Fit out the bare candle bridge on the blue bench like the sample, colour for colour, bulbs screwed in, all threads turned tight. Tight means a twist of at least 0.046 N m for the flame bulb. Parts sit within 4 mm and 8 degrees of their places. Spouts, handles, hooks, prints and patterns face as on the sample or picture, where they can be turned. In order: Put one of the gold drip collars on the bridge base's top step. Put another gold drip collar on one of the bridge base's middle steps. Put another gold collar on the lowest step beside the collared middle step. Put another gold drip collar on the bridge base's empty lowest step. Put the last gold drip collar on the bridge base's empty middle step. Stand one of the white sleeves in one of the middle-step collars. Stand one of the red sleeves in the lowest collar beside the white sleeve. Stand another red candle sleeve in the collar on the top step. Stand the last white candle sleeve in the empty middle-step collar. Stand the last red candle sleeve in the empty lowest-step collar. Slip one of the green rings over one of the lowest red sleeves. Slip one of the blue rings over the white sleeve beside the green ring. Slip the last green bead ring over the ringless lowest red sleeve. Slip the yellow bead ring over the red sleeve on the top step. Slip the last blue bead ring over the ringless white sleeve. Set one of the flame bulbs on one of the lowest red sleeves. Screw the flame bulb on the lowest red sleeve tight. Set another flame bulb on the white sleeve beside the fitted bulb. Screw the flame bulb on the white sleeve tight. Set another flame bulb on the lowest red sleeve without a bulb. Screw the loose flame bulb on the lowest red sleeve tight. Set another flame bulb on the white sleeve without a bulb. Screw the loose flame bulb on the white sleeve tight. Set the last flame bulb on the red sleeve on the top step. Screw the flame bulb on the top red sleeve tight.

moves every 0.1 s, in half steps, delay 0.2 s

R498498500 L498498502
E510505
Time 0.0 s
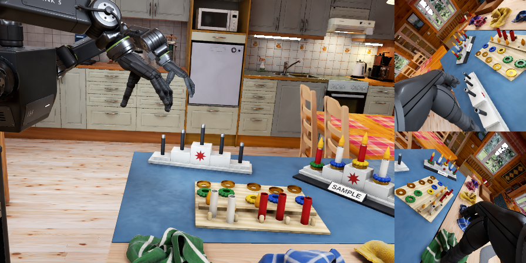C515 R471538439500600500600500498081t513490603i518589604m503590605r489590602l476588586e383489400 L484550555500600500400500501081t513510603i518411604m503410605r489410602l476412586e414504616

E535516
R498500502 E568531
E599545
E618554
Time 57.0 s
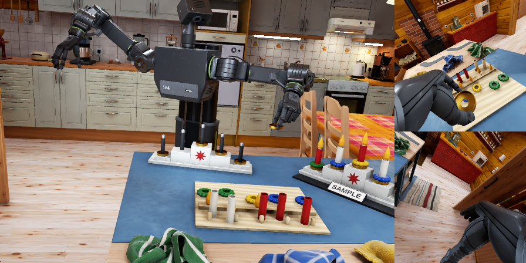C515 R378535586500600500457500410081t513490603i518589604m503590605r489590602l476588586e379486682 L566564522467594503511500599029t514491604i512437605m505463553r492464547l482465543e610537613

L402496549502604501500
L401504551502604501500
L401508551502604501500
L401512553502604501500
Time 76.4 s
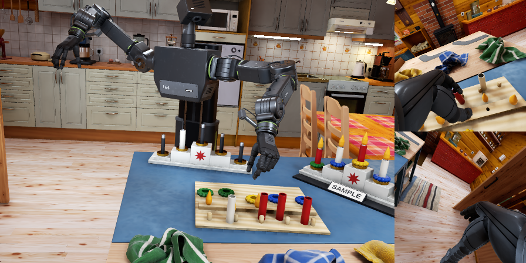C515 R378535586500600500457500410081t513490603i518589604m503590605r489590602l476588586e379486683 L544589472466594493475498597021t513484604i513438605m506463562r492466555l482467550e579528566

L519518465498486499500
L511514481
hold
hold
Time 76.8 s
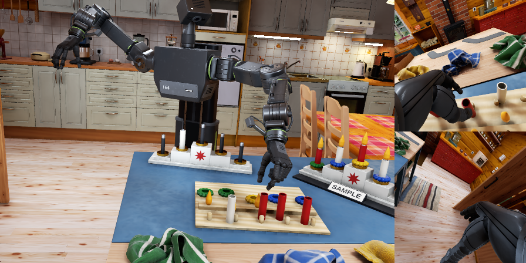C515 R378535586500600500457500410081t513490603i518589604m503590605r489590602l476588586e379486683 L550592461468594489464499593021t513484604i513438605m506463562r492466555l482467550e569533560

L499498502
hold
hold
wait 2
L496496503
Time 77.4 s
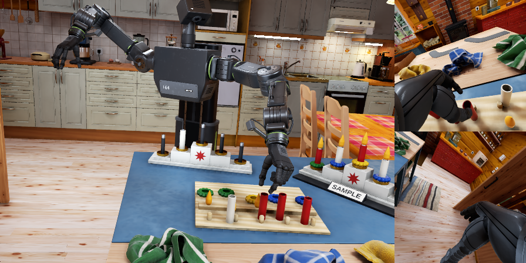C515 R378535586500600500457500410081t513490603i518589604m503590605r489590602l476588586e379486683 L550593460468594488463499593021t513484604i513438605m506463562r492466555l482467550e568533560

hold
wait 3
L500516504498500499500
L499532506
L499544506
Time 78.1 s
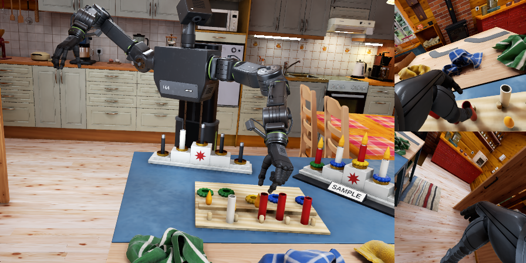C515 R378535586500600500457500410081t513490603i518589604m503590605r489590602l476588586e379486683 L550592460468594488463499593021t513484604i513438605m506463562r492466555l482467550e568533560

L500540504
L500528504
hold
L500504504
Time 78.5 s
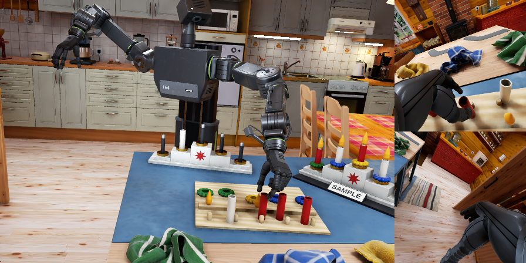C515 R378535586500600500457500410081t513490603i518589604m503590605r489590602l476588586e379486683 L550598460468594488463500593021t513484604i513438605m506463562r492466555l482467550e567536559

hold
hold
Lt500497500i500503500
Lt500492500i500508500
Lt500488500i500512500
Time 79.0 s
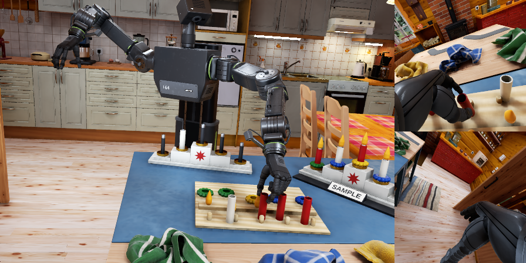C515 R378535586500600500457500410081t513490603i518589604m503590605r489590602l476588586e379486683 L550600460468594487463500593021t513484604i513438605m506463562r492466555l482467550e567537559

Lt500489500i500511500
Lt500496499i500505499m500500499
Lt500493498i501508497m500500498r500500498l500500499
L501496503t501489496i502511495m500500497l501500498
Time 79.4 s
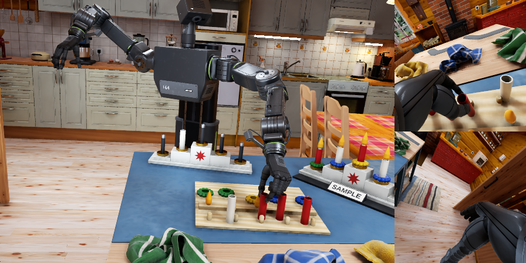C515 R378535586500600500457500410081t513490603i518589604m503590605r489590602l476588586e379486683 L550600460468594487463500593009t513476605i513446606m506463562r492466555l482467550e567537559

L499482502i502510496r500500498
L498464504t501487496i502512496m500500497r500500498l501500498
L497438505500504500500r500500498l500500498e515466506
L493420512500510500500m500500497r500500498e523458512
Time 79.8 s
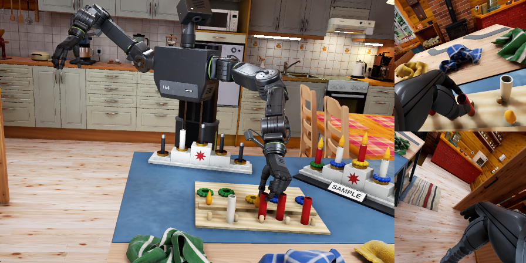C515 R378535586500600500457500410081t513490603i518589604m503590605r489590602l476588586e379486683 L550600460468594487463500593008t513475604i513447605m506463560r492466553l482467548e567537559

L473422540500518500500t501488497r500500498l500500498e546448528
L449436572500524500500
L429456600500528500500m500500498r500500498l500499498
L419466615500532500500
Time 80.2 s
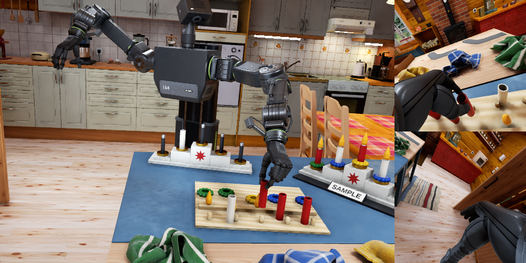C515 R378535586500600500457500410081t513490603i518589604m503590605r489590602l476588586e379486683 L548588463468594489468500595008t513475604i513447605m506463557r492466551l482467546e573528563

L414474620499536502500m500500498r500500498l500499498
L413476621501540503500
L412478620502546501500m500500498r500499498l500499499
L412480620502550501500
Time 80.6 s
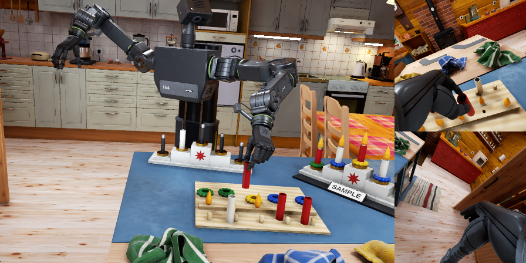C515 R378535586500600500457500410081t513490603i518589604m503590605r489590602l476588586e379486683 L538583477467594493482501598008t513475604i513447605m506463555r492466549l482466544e582526569

L412480620502554501500
L412482620502556501500e523498524
L412482620502560501500m500499499r499499500
L412482620502560501500
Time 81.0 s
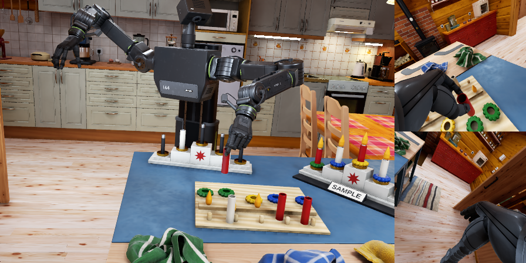C515 R378535586500600500457500410081t513490603i518589604m503590605r489590602l476588586e379486683 L524580495466594502506501600008t513475604i513447605m506463553r492465547l482465543e589527575

L412484620502560501500
L412482620502560501500
L412484620502558501500
L412484620502556501500e484488484
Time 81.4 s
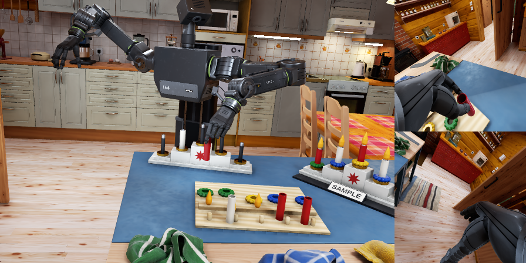C515 R378535586500600500457500410081t513490603i518589604m503590605r489590602l476588586e379486683 L510578514469594512536500593008t513475604i513447605m506462552r491464547l482465543e591526577

L412484620502552501500e478484479
L412484620502548501500e469476474
L413484621502544501500
L414486620502538501500
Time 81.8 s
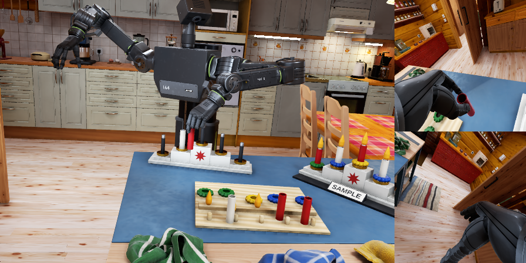C515 R378535586500600500457500410081t513490603i518589604m503590605r489590602l476588586e379486683 L497575532474594521562500578008t513475604i513447605m506462552r491464547l482465543e590525575

L419488615502532501500
L424490606502528501500
L434494592502524501500
L447496576502518501500
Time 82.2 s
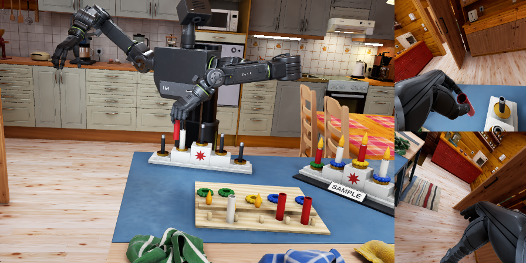C515 R378535586500600500457500410081t513490603i518589604m503590605r489590602l476588586e379486683 L482573552479594526578500562008t513475604i513447605m506462552r491464547l482465543e582520569

L459498558499514502500
L473500542
L483502527500506500500
Le490492492
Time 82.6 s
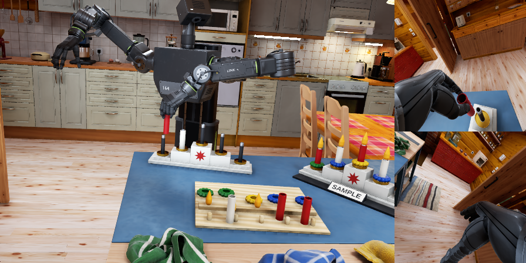C515 R378535586500600500457500410081t513490603i518589604m503590605r489590602l476588586e379486683 L475573563482594528584500555008t513475604i513447605m506462552r491464547l482465543e577519566

L498500508502502501500t502487496i502511497
L501498503
hold
hold
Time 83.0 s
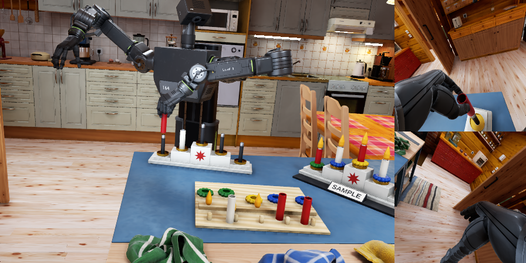C515 R378535586500600500457500410081t513490603i518589604m503590605r489590602l476588586e379486683 L472573566482594529585500552008t513475604i513447605m506462552r491464547l482465543e574518565

L502504501
L501510503498500499500
L501512503
L501512503
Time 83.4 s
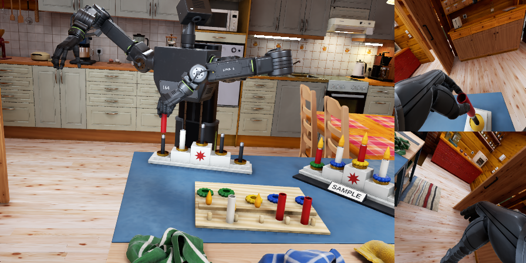C515 R378535586500600500457500410081t513490603i518589604m503590605r489590602l476588586e379486683 L472573566482594529585500552008t513474604i513446605m506462552r491464547l482465543e574518565

L501510503
L501512503
L502514501
L502520501
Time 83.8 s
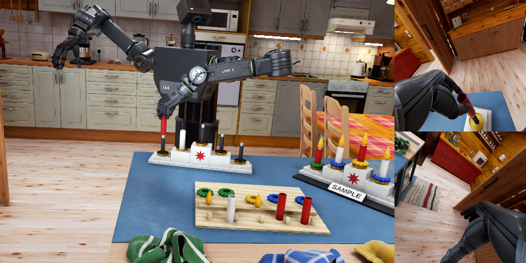C515 R378535586500600500457500410081t513490603i518589604m503590605r489590602l476588586e379486683 L472575566482594529585500552008t513474604i513446605m506462552r491464547l482465543e574518564

L502530501
L501540503
L501546503
L501550503e487518491
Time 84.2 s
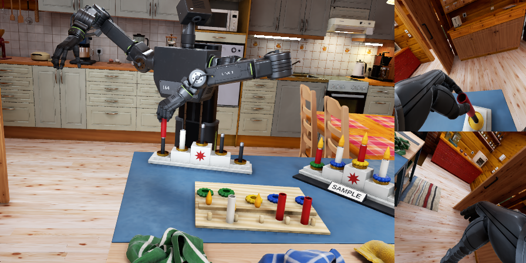C515 R378535586500600500457500410081t513490603i518589604m503590605r489590602l476588586e379486683 L472578566482594529585500552008t513474604i513446605m506462552r491464547l482465543e574520564

L502552501
L502552501
L501548503
L503542504
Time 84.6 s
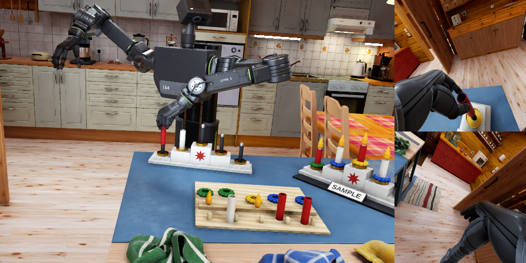C515 R378535586500600500457500410081t513490603i518589604m503590605r489590602l476588586e379486683 L472585566482594529585500552008t513474604i513446605m506462552r491464547l482465543e572523562

L503532504
L502522501
L502512501
hold
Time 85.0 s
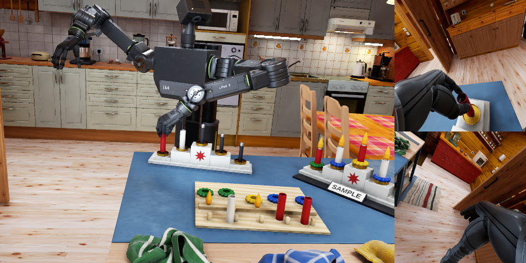C515 R378535586500600500457500410081t513490603i518589604m503590605r489590602l476588586e379486683 L472593566482594529585500552008t513474604i513446605m506462552r491464547l482465543e571527562

L501502503
hold
hold
hold
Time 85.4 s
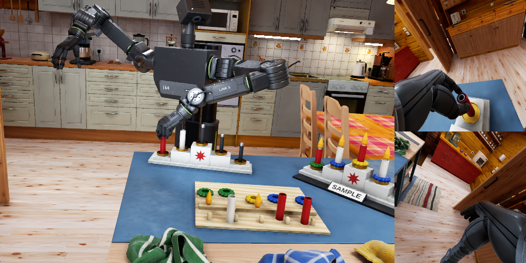C515 R378535586500600500457500410081t513490603i518589604m503590605r489590602l476588586e379486683 L472594566482594529585500552008t513474604i513446605m506462552r491464547l482465543e571528561

hold
hold
L502500501
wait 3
L502498501t501494499i500506499
L502492501t501500500i500501500
L504480502500498500500t500501500i500499500
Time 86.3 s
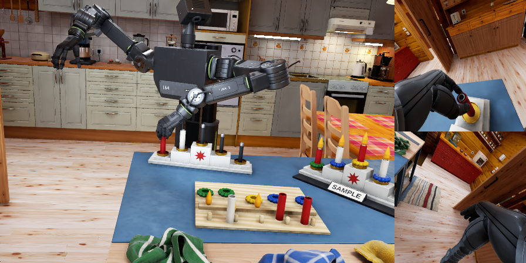C515 R378535586500600500457500410081t513490603i518589604m503590605r489590602l476588586e379486683 L473594566482594529585500552008t513474604i513446605m506462552r491464547l482465543e571528561

L505466498500494500500t500502500i501499500
L518448485500490500500t500502500i501498500
L532434467499484502500t500503500i500497500
L554432443499478502500t500506500i500493500m500501504r500500501l500500501e561476542
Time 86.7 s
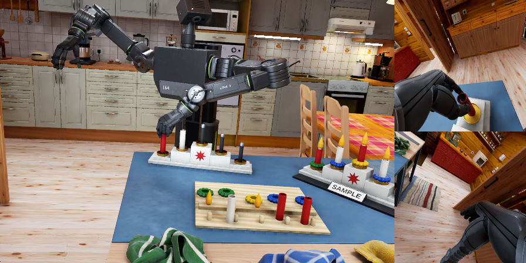C515 R378535586500600500457500410081t513490603i518589604m503590605r489590602l476588586e379486683 L473590565482594528584500554011t513477604i514444606m506462552r491464547l482465543e573526562

L573440421502472501500i499494500m500501505r500502505l500502504e570486552
L588454405502468501500t499505500l500501503e571500557
L596468395502464501500m499500505r500501503l501502503e565512556
L598480392502458501500m499500505r500500502l501501503e558516552
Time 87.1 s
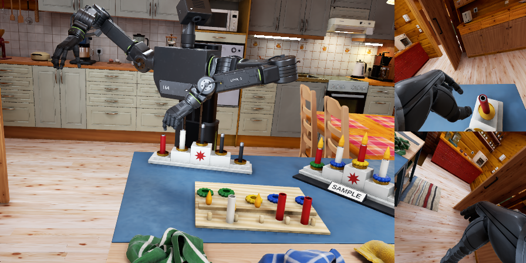C515 R378535586500600500457500410081t513490603i518589604m503590605r489590602l476588586e379486683 L483581554477594526576500565019t513482604i513438606m506463557r491466551l481466546e583523570

L601490391502454501500r500500502
L601496391502448501500m500500502
L602502389499444502500m500500501r500500502l500500501
L603506390499440502500m500500501r500500502l500500501
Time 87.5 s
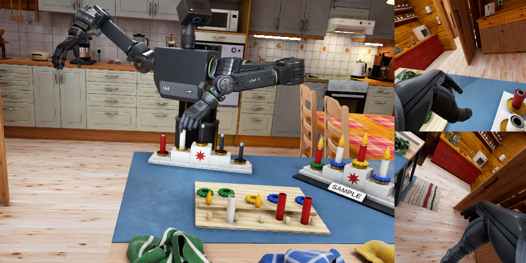C515 R378535586500600500457500410081t513490603i518589604m503590605r489590602l476588586e379486683 L498578537471593521559500581021t512484604i513437606m505463561r491466554l482467549e592526578

L603510390499438502500l500500501
L602512389499436502500
L601514391500436500500
L601516391499436502500e496496495
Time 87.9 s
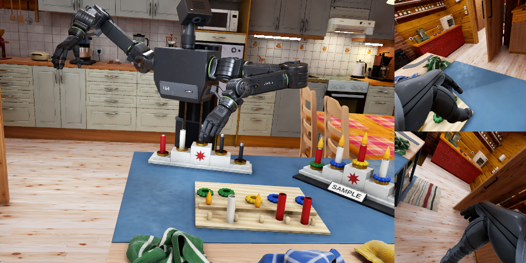C515 R378535586500600500457500410081t513490603i518589604m503590605r489590602l476588586e379486683 L511579521465593513534500594021t512484604i513437606m505463562r491466555l482467550e595529581

L601516391499436502500
L599516390499438502500
L598518392499440502500
L598518392497446501500
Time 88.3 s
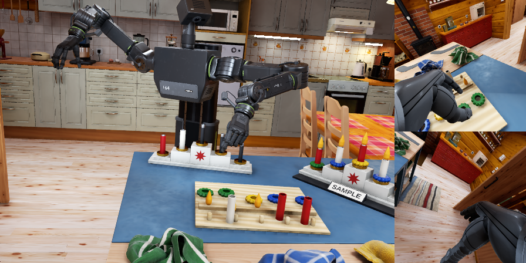C515 R378535586500600500457500410081t513490603i518589604m503590605r489590602l476588586e379486683 L526582504461592501501500600021t512484604i513437606m505463562r491466555l482467550e595529582

L598520392497450501500
L596520391498454499500
L596522391498458499500
L591522397498462499500
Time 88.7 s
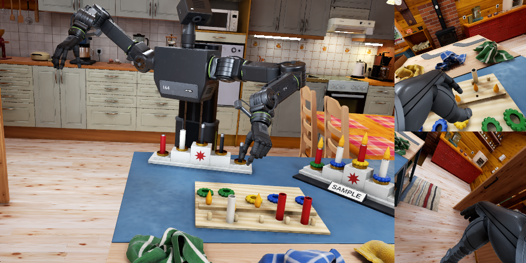C515 R378535586500600500457500410081t513490603i518589604m503590605r489590602l476588586e379486683 L542585486461592490473499596021t512484604i513437606m505463562r491466555l482467550e592529578

L581522405496468500500
L569524419496474498500
L556524435496480498500
L540522451498486499500
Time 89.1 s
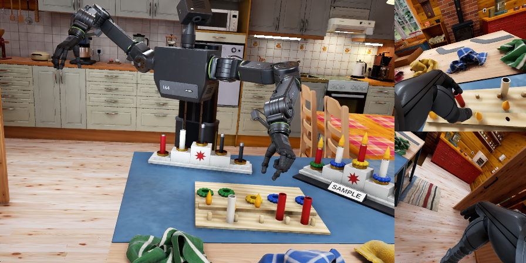C515 R378535586500600500457500410081t513490603i518589604m503590605r489590602l476588586e379486683 L557589469464592482454499589021t512484604i513437606m505463562r491466555l482467550e582530568

L527520467498490499500
L514514483
L507508492498496499500
hold
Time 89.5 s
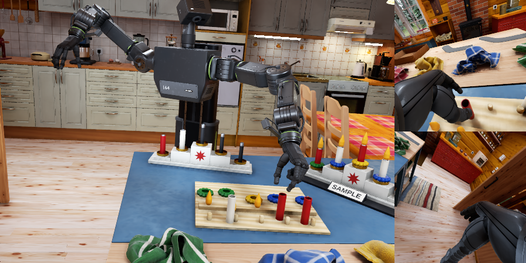C515 R378535586500600500457500410081t513490603i518589604m503590605r489590602l476588586e379486683 L563592462465592480448499586021t512484604i513437606m505463562r491466555l482467550e577532565

hold
hold
hold
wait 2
L496496503
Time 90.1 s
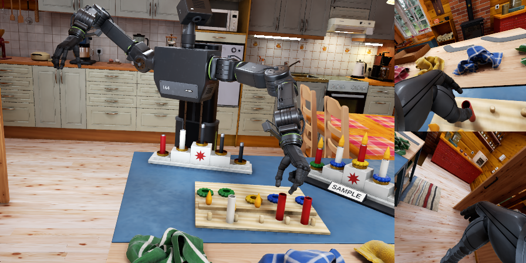C515 R378535586500600500457500410081t513490603i518589604m503590605r489590602l476588586e379486683 L563593461466592479447500585021t512484604i513437606m505463562r491466555l482467550e575533564

hold
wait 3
L500516504
L500532504
L500542504
